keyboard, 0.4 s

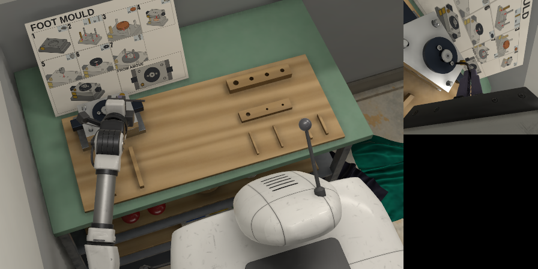R -213 1533 945, 3 51 86, 1 -86 51, 4. Base. Camera 1684, 0 88 48, 100 -1 0

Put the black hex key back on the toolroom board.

> d28 r10 w5 k4 e18 j7 x4
